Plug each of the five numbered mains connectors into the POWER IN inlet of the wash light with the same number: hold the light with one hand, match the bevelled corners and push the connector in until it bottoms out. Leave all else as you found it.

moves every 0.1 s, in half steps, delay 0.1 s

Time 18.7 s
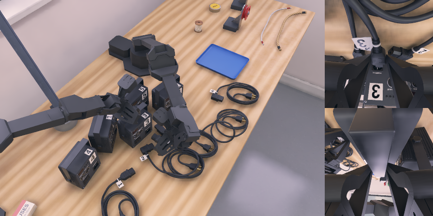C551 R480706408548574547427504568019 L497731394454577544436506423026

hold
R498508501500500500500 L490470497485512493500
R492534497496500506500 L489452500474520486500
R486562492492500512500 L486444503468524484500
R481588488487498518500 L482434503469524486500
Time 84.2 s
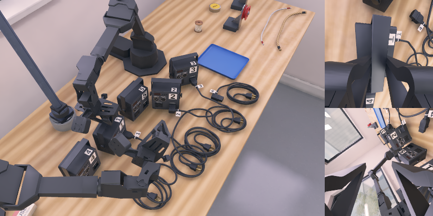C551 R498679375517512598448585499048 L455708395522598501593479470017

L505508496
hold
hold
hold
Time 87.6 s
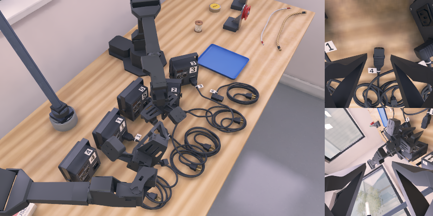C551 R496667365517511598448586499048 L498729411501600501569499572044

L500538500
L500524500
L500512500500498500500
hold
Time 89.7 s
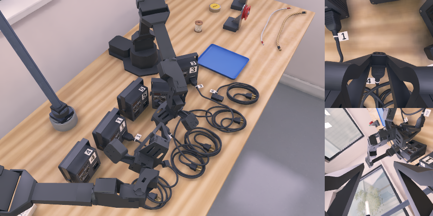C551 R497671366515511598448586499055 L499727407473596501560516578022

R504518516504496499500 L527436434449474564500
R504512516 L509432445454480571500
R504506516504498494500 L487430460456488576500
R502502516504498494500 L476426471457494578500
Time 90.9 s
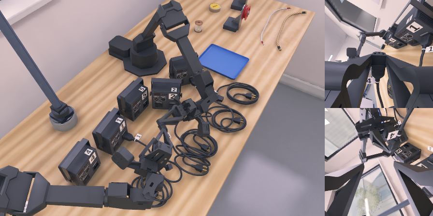C551 R498685371512508599448586499055 L497699390414500449478590538022

R504486518 L490448495456490536500
R504486518 L491458499466492530500
R503482514 L494470502477494519500
R504480509
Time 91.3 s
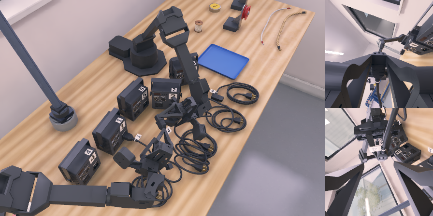C551 R498687373511507599448585500055 L495690389421465449454588510022

L496486501
L496490501494500502500
R502476506
R497462520503502492500
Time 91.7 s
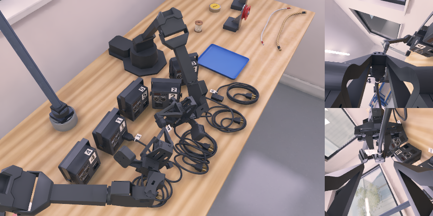C551 R499688374511507599448585500055 L495689389424460449450587506022

R493450537507504489500 L498490501
R499466554507504491500
R504484561506504493500
R506484555
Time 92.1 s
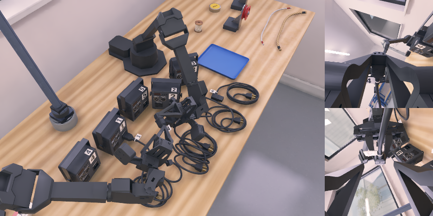C551 R499688377513506599449586502055 L495689389424460449450586506022

R504488545503502497500
R505488530
hold
hold
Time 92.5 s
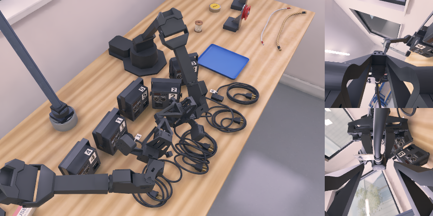C551 R499689385513505599449586503055 L495689389424460449450586506022

hold
R501476504505500496460
R501476504505500496460
R501476504503500497460
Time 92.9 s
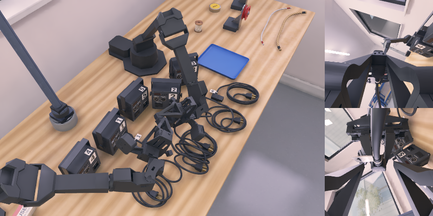C551 R499689385514505599449586503055 L495689389424460449450586506022

R501476504503500497460
hold
hold
hold
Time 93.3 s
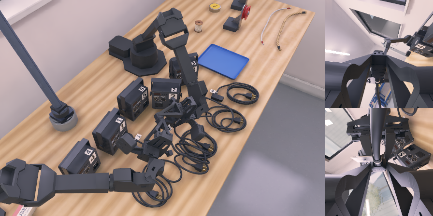C551 R499689385514505599449586503025 L495689389424459449450586506022

hold
L498490501496500500528
hold
hold
hold
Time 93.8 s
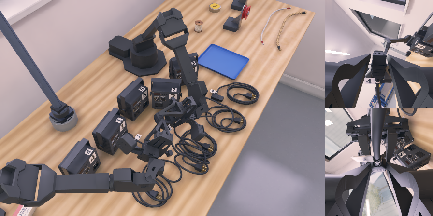C551 R499689385514505599448586503025 L495689389424459449450586506036

hold
R501476502
hold
hold
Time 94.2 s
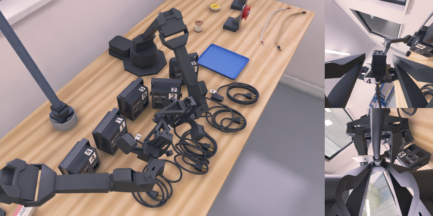C551 R499689385514505599448586503025 L495689389424459449450586506050

hold
hold
hold
hold
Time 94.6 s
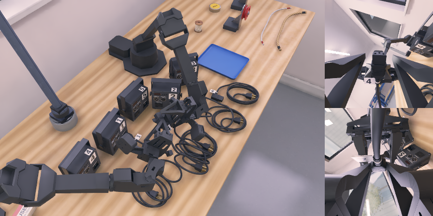C551 R499689385514505599448586503025 L495689389424459449450586506050

hold
hold
hold
hold
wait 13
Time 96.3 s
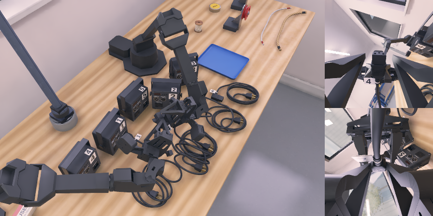C551 R499689385514505599448586503025 L495689389424459449450586506050

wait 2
R499480498500500496500 L512506515493502494505
R498484494499498496500 L520520531491504486500
R489494489493492498500 L504530544483508466500
R483504483487488500500 L475528548477510445500
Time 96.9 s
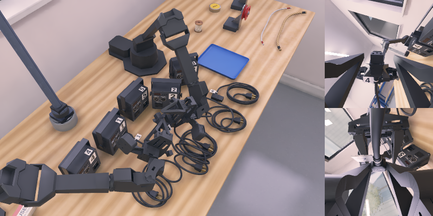C551 R499690385513505599448586503025 L495691390422460451452587506055

R476512475481484501500 L440530546472516431500
R472516472477482502500 L416526543469518424500
R466522468472478504500 L398516536466518421500
R461528464468476506500 L388512527468512420500
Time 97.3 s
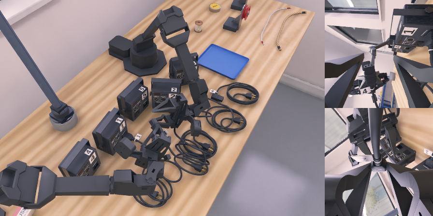C551 R495695382504516599446583489025 L488701398409485461485599497055

R453536460463474510500 L393502511479496429500
R450538457459472511500 L405488493487478437500
R448538453456472514500 L422470474490466444500
R451538450456474514500 L436456460486464445500
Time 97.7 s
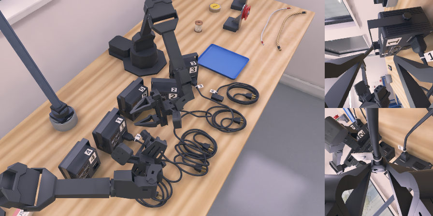C551 R489702378491533594444576468025 L474706399409512461518598490055

R462534450460480513500 L444440453472480442500
R472528453466486511500 L447430451457498437500
R479522461469490509500 L450430457449518434500
R483518466474492510500 L450428457446528431500
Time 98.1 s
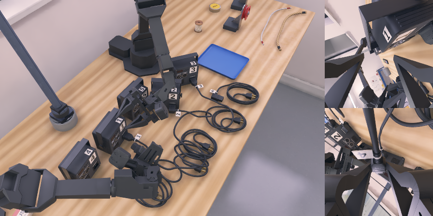C551 R481711370475553581443560444025 L464703392423537448551585484055

R483514472476492509500 L451430461449532432500
R480514475478492508500 L450430463450534431500
R475514479476490509500 L449432468454534430500
R471514481475488512500 L448434469458530428500
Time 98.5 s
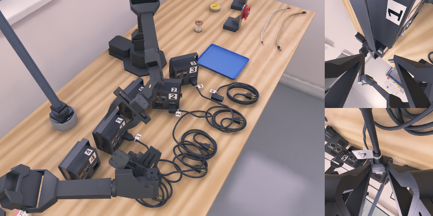C551 R478715365468561572443549434025 L457700387430553452571557458055

R465514481471486515500 L449436472463524431500
R461514481468484516500 L451436473469514435500
R457512482467482519500 L454436475472502442500
R453510483465482520500 L455434476475492450500
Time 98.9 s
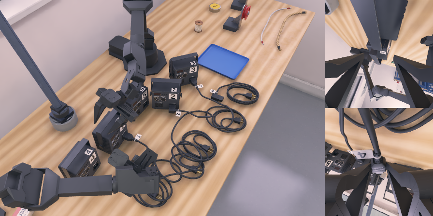C551 R472719362457568560445532423025 L450698383446570453579523444055

R452508486467482521500 L455432476473484461500
R453508488467482521500 L452434475472480470500
R450514493472482523500 L451450472473480480500
R449520496478484526500 L449470468476482488500
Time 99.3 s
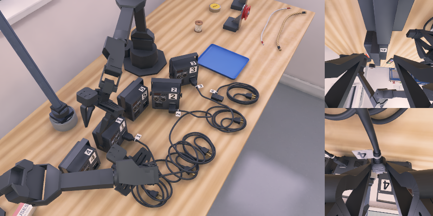C551 R465723360444571542450512414025 L443697380467577445587502451055

R452526503486488525500 L455484466480488493500
R457530505493492522500 L464498467486492497500
R471524507 L475500473
R482512504499498509500 L484492480491498499500
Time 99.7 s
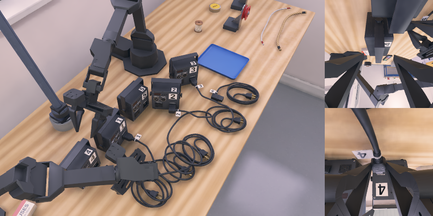C551 R458728360433566533455500411025 L437697376475574437590495458055

hold
L494480489
hold
hold
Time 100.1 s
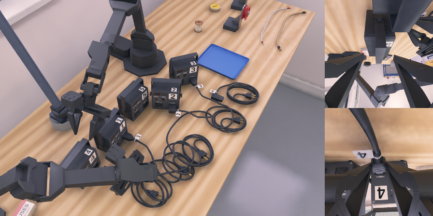C551 R457729360431565533456498410025 L436698375476573436591493458055

L495482491
L493490481
L491500471
L488508462
L484514459
L485512461493502503500
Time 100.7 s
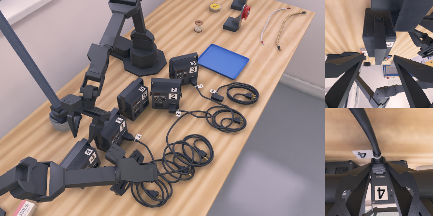C551 R457729360431565533456498410025 L436700373476573436591493458055

L485508467
L488498475
L493490481494500502500
hold
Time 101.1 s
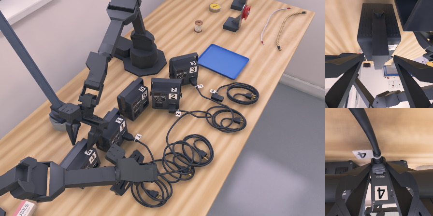C551 R456729360431565533456498410025 L434705369475573436590493458055

hold
hold
L497478493494500502460
L497478493494500502460
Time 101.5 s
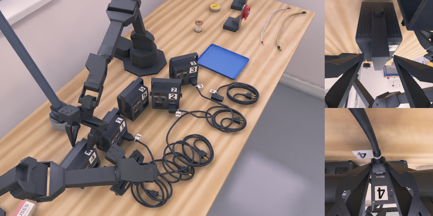C551 R456729360431565533456498410025 L434705368475573436590493458055

L497480493494500502460
L497480493494500502460
L497480493494500502464
hold
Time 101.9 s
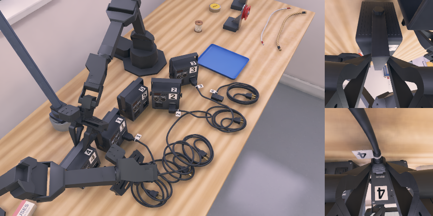C551 R456729360431565533456498410025 L434705368475573436590494458022

hold
hold
hold
hold
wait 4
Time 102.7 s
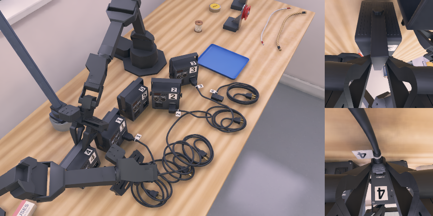C551 R456729360431565533456498410025 L434705368475573436590494458020

hold
R498474505497504486500 L499510503502500499500
R497456508495506474500 L502538510509500496500
R495446510494506468500 L504564516515500494500
R494434513495506465500 L507588523521502492500
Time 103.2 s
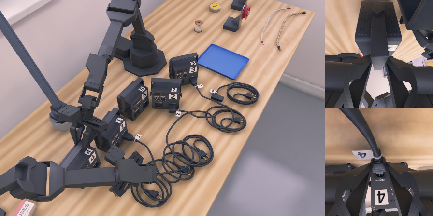C551 R456731360431565532455497411025 L434705368475573436591494458020

R489446511 L507612529526502490500
R486456509497502482500 L509632535533502490500
L510638537
hold
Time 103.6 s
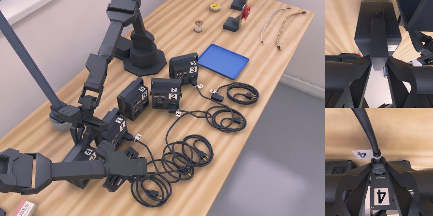C551 R453729361440573532453499412025 L434706368476573436590493458019

R502458506
hold
hold
hold
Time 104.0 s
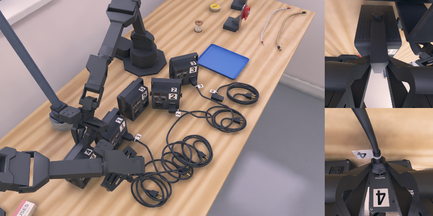C551 R452729362440574531453499412025 L434707369476574437590494458018

hold
hold
hold
hold
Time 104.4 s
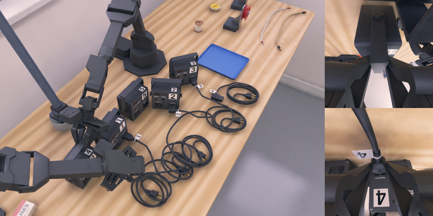C551 R452729362440574531453499412025 L434707369476574437591494458018

R498478505503500497500
R492490507503498501500
R491478510503498497500
R494462513503498492500
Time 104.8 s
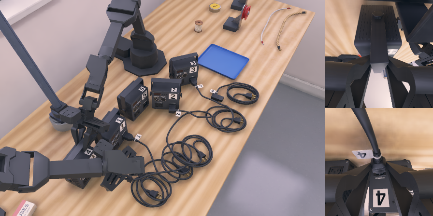C551 R452729362440573531453499412025 L434707369476574437591494458018

R494458513505500490500
R496454512
R496454512
R494456513
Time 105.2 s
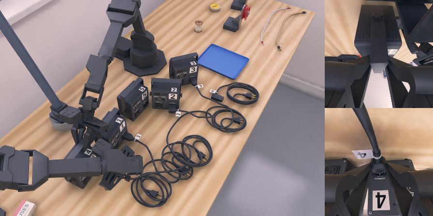C551 R450730363439573531454499411025 L434707369475574437591494458018

R490458514
R487458516
hold
hold
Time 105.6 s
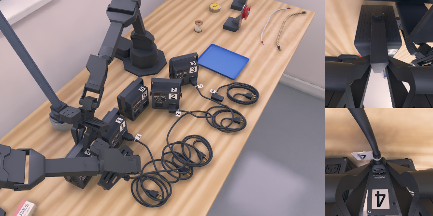C551 R450729363441575532453501412025 L434707369475574437591494458018

R489464517
hold
R489466517
hold
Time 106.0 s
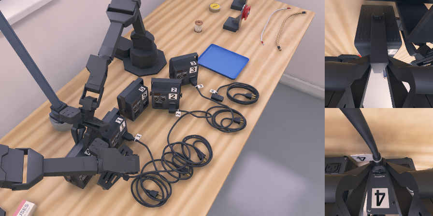C551 R450728363442575532452501412025 L434707369475574437591494458018

hold
R503478507505498507500
R515488499508500516500
R522494496508500522500
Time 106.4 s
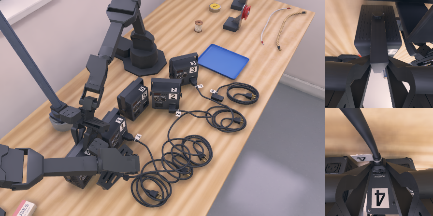C551 R449728363442575532453501412025 L434707369475574437591494458018

R525494493510502522500
hold
R511490496505500507500
R508488499
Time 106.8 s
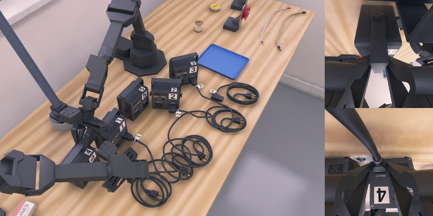C551 R451729363434566534453499412025 L434707369475574437591494458018

hold
hold
R501488504503500503500
R497486508505498507500
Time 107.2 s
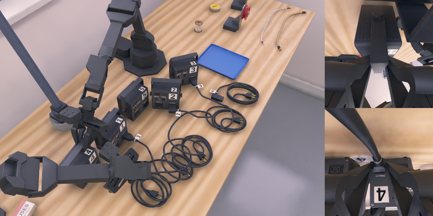C551 R452729362432564535454499411025 L434707369475574437591494458018

R493474511505500502500
R492460512505500496500
R492458514503500492500
R492456512
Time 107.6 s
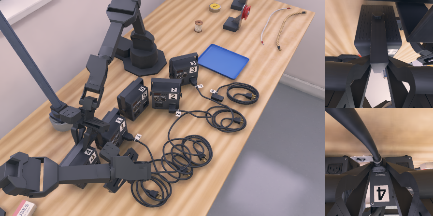C551 R451729363430562535454499411025 L434707369475574437591494458018

R492454514
R492456514
hold
hold
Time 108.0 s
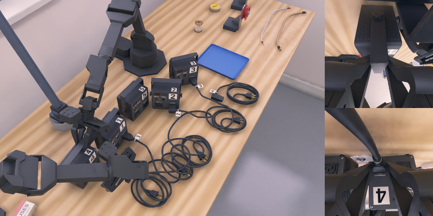C551 R449729364429561535454498411025 L434707369475574437591494458018

R502456510505500490500
hold
hold
R471464537506494500500 L537636529531498486500
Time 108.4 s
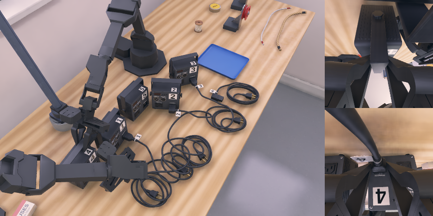C551 R448729364430562535454499411025 L434707369475574437591494458018

R445470557509490507500 L560646524532494484500
R442472562510488509500 L567648524
R505480502502500495500 L499472496494500502500
R511480500
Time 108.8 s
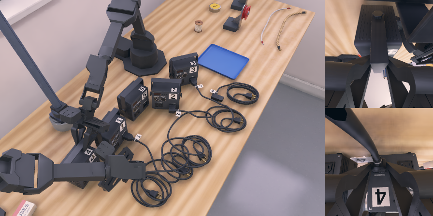C551 R447729365430561537453499412025 L434707369476574437591494458018

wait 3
R513480495502502493500
R516480492
R517478489501504491500
R519478488 L497470497
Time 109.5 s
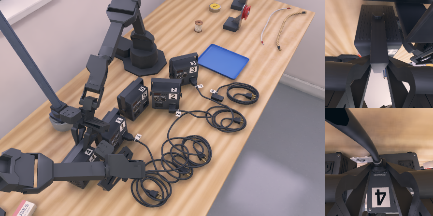C551 R446729365429561536454499411025 L435707369476574437591494458018

hold
hold
R517478489499504492523 L497470499494500502530
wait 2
R513478500 L493472498
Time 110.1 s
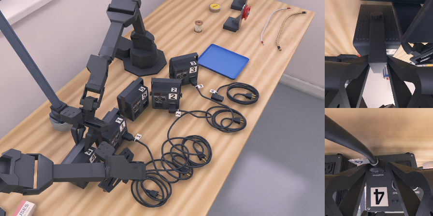C551 R447729363430561536452498412040 L435707368476573437591494459029

hold
hold
hold
hold
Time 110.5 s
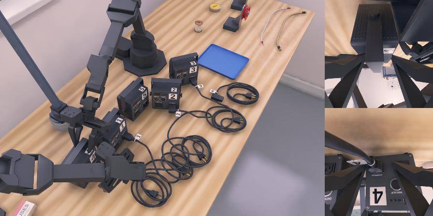C551 R447729363430562536452498412048 L435707368476573436591494459048

hold
hold
R518458497 L503450514494500502507
R525432493502504495500 L514426531495502498500
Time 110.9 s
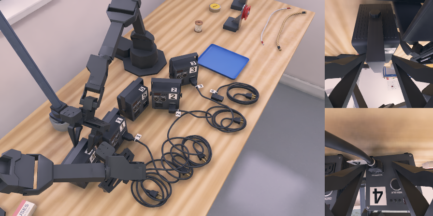C551 R448729363430562536452498412048 L435707368476573436591494459048

R528398483504512500500 L519402557496512491500
R525372476505524509500 L525380578496522484500
R517364470507538523500 L534386590501536474500
R512362470509552535500 L545408596504546466500
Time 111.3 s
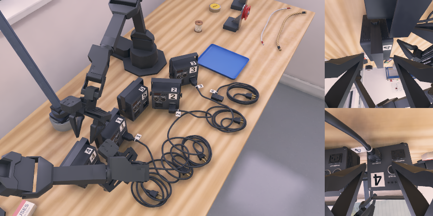C551 R450721362430559540448495415048 L437702375476576440588491454055

R518372478512562538500 L566434597509548462500
R526392490516568541500 L590452596513546461500
R544424505516572541500 L613464596516540464500
R565450520516574543500 L627470599517536466500
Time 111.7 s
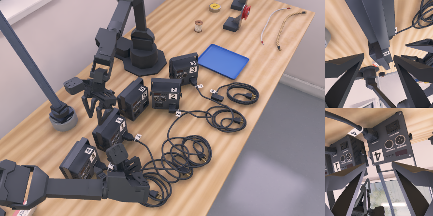C551 R453707358435537566425479437048 L447695391480586454567478429055

R589452533519574538500 L632476602518534470500
R607446541522574535500 L631478604517534472500
R620446547525572538500 L622482608517534477500
R625446549527568543500 L611482608517536477500
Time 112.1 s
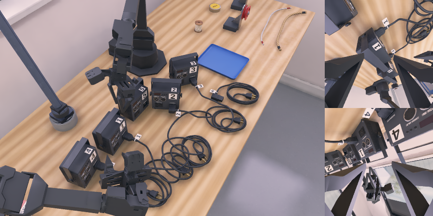C551 R466701363459519589412464468048 L467695405487594469547478414055

R619446543530562551500 L604480606516538479500
R607450534533556558500 L602478607518540478500
R595450526537550563500 L606472610518540478500
R586450519539544564500 L607468614518540480500
